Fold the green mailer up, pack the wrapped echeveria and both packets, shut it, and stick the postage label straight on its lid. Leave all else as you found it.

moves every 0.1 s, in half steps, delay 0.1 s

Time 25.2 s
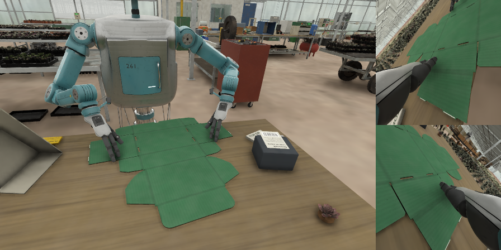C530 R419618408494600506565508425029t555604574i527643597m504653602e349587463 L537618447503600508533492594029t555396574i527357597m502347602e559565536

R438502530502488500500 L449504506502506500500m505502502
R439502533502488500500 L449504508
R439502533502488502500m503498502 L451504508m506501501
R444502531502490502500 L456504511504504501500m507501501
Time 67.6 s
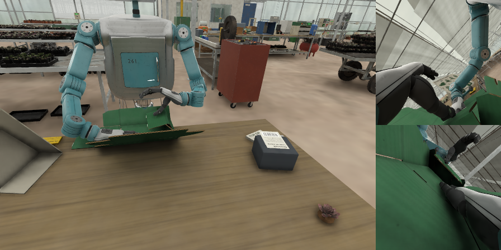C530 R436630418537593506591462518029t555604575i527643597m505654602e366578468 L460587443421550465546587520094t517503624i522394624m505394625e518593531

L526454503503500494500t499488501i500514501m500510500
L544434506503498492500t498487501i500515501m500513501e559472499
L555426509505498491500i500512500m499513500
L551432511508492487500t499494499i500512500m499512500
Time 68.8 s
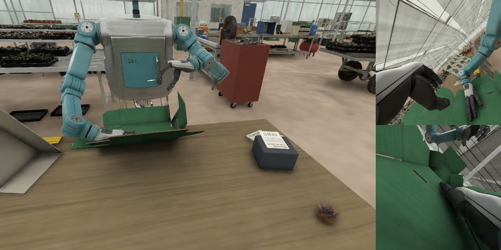C530 R436630418537593506591462518030t555604575i527644596m504654601e366578468 L477563445453579461560561552040t515481625i521427625m504426625e547571531

Rm500479518 L491516489522476487500t501490498i500506499m500505499
Ri500493508 L488520486524476487500t500504500i500497500m500500501
Ri500492508 L486524486524476487500
Ri500491509 L486526486524476487500
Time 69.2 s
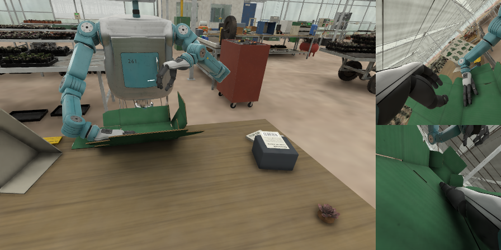C530 R436630418537593506591462518030t555604575i527644597m504653602e366578468 L476566444468589468555545571028t516473623i521432625m504429625e545569524

Ri500490509 L486526486524476487500m500499500
Ri500492507 L486526486524476487500
Ri500493507 L486526484524476487500
L486526484524478489500
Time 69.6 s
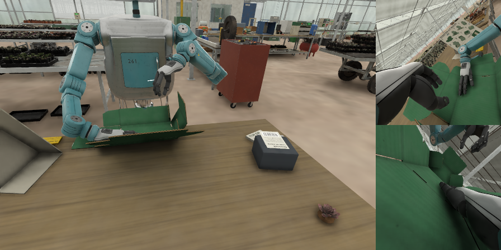C530 R436630418537592506591462518029t555604575i527643598m504653602e366578468 L473572442482596480544526586035t515478624i521428625m504428626e539569514

Ri500493507 L486530486524478489500
Ri500493507m501480517 L488544486524476487500
L488560486522478487500
L491580491513486492500
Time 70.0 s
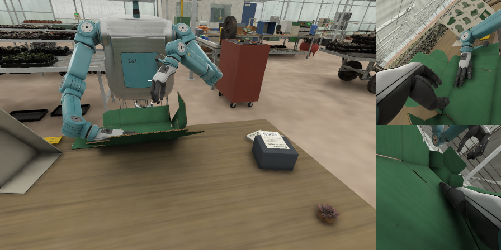C530 R436630418537593506591462518029t555604575i527643597m504653602e366578468 L471577440491599493532510594036t515478624i521428625m504427626e531568505

L497596496506494497500
Ri500494507m500480517 L500604498
L500604498
L500592498
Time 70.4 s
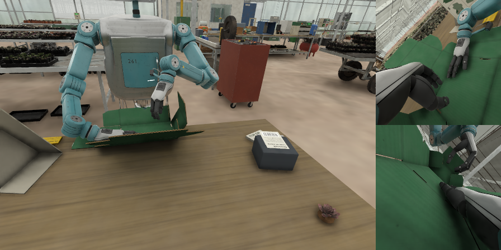C530 R436630418537593506591462518029t555604575i527643597m505653602e366578468 L469598439497600501524499597036t515478624i521428625m504427626e528575508

Ri500494506m500480517 L502576498
Ri499493507 L502552498
R492526503i499493506 L500530498
R494514503 L500518500
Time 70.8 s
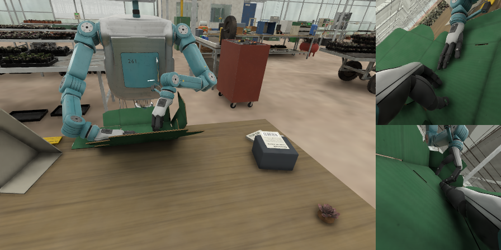C530 R436630418537593506591462518030t555604575i527644597m504653602e366578468 L470613439497600501524500597036t515478624i521428625m504427626e527580514

R494498503i500494506 Lt500500501
R494476503500502514500i500494506
R490460503500504512500
R463456503499506508500i501503498m502484511 Lt500496500i500502500m500500501
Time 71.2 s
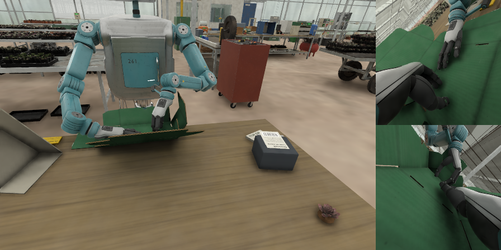C530 R435626419534594506592466518023t555604575i526638602m503646609e363578469 L469613438497600501524500597035t515479624i521428625m504429625e526580514

R435462504499508506500i501506495m501492505 Lt500493499i500504500m500501500
R415470505501510504500i501506494m500510493 Lt500494499i500503500
R407476502501512506500m499516488 Lt500495499i500501500m500500501
R406480496500516512500m499515489e423476522 Lt500496499i500499500
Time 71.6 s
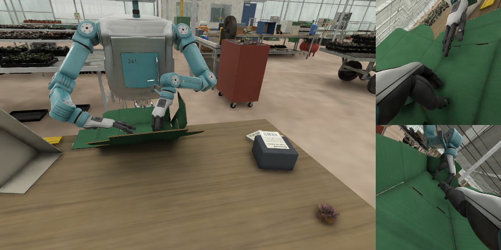C530 R423618420530595504594470512019t556604575i527642599m505634618e350577472 L469613438497600501524500597033t515479624i521431625m504429625e526580513

R405482490502520516500m500510491e427470519 Lt500497500i500498500m500499500
R405482488502522518500m500507493e433468518 Lt500498500
R407484484501522520500
R415490469500520518500 Lm500499501
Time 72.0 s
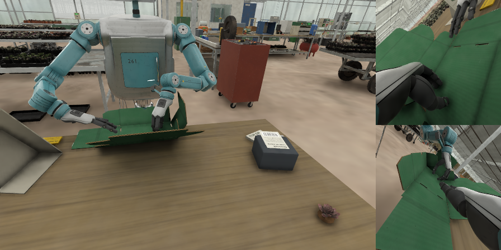C530 R402614419520598500598480499028t555604575i527643597m504651605e334571477 L469613438497600501524500597034t515479624i521430625m504429624e526580514

R430502451500516516500
R461516426501510510500 Lt500497500
R491528414
R506528420
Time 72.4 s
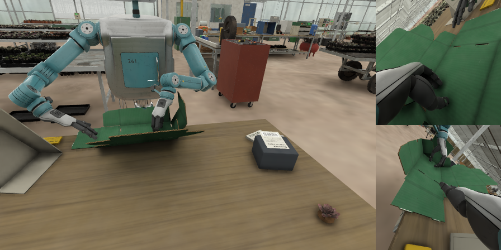C530 R387614409509600499599491487029t555604575i527643597m504653602e332567474 L469613438497600501524500597034t515479624i521430625m504429624e526580514

R508524438500500502500 Lt500498500
R505514464
hold
hold
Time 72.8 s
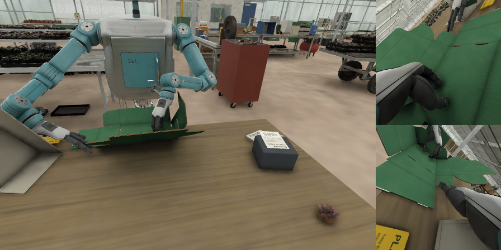C530 R388618396509600499599491487029t555604575i527643597m504653602e345565464 L469613438497600501524500597034t515479624i521430625m504429624e526580514

Lt500497500
hold
hold
R501502496
R503502494
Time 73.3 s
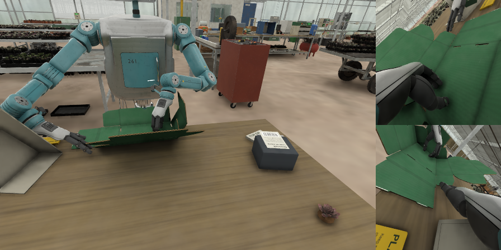C530 R388618396508600499599491487029t555604575i527643597m504653602e345565464 L469613438497600501524500597034t515479624i521430625m504429624e526580514

R502502496
hold
hold
R515508494
R532516490
